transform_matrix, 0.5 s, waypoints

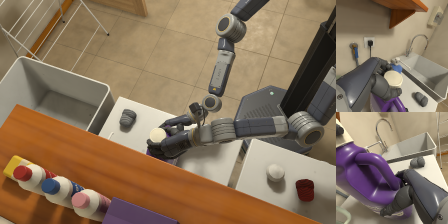R 706 112 90, 63 61 -48, 70 -71 2, 82, tips 15 -6 125, 20 90 126, 3 90 126, -13 89 122, -28 89 109. L 732 141 274, 39 -66 -64, -91 -38 -15, 49, tips 19 -14 125, 21 -78 125, 4 -77 125, -12 -73 121, -28 -74 109. Camera 733 517 1214, -6 -43 -90, -92 37 -11
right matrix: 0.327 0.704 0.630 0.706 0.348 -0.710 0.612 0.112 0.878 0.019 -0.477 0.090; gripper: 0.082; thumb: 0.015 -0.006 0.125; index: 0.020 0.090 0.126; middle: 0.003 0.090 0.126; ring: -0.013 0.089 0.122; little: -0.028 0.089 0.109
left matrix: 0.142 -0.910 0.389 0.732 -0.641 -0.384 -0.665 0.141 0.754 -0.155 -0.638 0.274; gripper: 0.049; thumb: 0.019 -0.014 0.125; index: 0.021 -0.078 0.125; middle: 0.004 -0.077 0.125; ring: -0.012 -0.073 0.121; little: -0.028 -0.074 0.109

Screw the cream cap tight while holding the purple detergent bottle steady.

right matrix: 0.334 0.708 0.622 0.708 0.345 -0.706 0.619 0.111 0.877 0.008 -0.480 0.089; gripper: 0.067; thumb: 0.017 0.022 0.128; index: 0.020 0.070 0.125; middle: 0.004 0.080 0.125; ring: -0.012 0.084 0.122; little: -0.028 0.090 0.109
left matrix: -0.081 -0.985 0.150 0.733 -0.646 -0.063 -0.761 0.140 0.759 -0.158 -0.632 0.275; gripper: 0.032; thumb: 0.012 -0.048 0.115; index: 0.021 -0.061 0.122; middle: 0.004 -0.068 0.122; ring: -0.012 -0.070 0.121
